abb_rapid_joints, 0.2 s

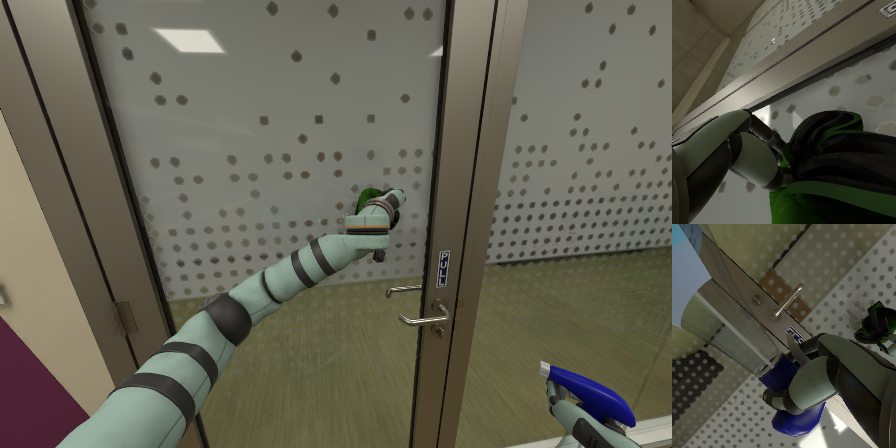R joints 55 68 -65 132 6 -78 30, 525 -209 329, 88 -47 -10, 47 88 0, 22, tips 14 22 104, 18 61 105, 4 53 105. L joints 80 43 -40 91 15 -68 21, 684 160 605, 84 53 -9, -50 71 -50, 7, tips 9 -19 105, 17 -37 104, 3 -40 106. Torso joints 284. Base. Head 24 12. Camera 123 36 710, 87 40 -28, 41 -91 -4
T_ROB_R: MoveAbsJ [55.2,68.2,-65.3,132.0,5.8,-77.6,30.3], vmax, fine, tool0;
T_ROB_R: g_MoveTo 22.4;
T_ROB_R: Set_thumb [14.0,21.9,104.0];
T_ROB_R: Set_index [17.6,61.0,104.7];
T_ROB_R: Set_middle [4.0,52.7,104.6];
T_ROB_L: MoveAbsJ [80.4,42.6,-39.8,90.6,14.9,-68.0,21.1], vmax, fine, tool0;
T_ROB_L: g_MoveTo 6.8;
T_ROB_L: Set_thumb [8.9,-19.2,105.0];
T_ROB_L: Set_index [17.3,-37.4,103.8];
T_ROB_L: Set_middle [2.9,-39.7,106.4];
Set_torso [284.2];
Set_base [0.0,0.0,0.0];
Set_head [24.1,12.0];

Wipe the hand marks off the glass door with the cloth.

T_ROB_R: MoveAbsJ [55.4,68.1,-65.3,131.8,6.0,-77.3,30.2], vmax, fine, tool0;
T_ROB_R: g_MoveTo 7.1;
T_ROB_R: Set_thumb [14.0,29.6,102.7];
T_ROB_R: Set_index [17.2,57.5,104.5];
T_ROB_R: Set_middle [4.1,51.5,104.4];
T_ROB_L: MoveAbsJ [84.1,34.9,-42.4,79.7,8.9,-63.7,21.9], vmax, fine, tool0;
T_ROB_L: g_MoveTo 0.3;
T_ROB_L: Set_thumb [15.1,-51.9,93.0];
T_ROB_L: Set_index [15.2,-21.2,95.2];
T_ROB_L: Set_middle [4.7,-28.7,99.8];
Set_base [0.1,0.0,0.0];
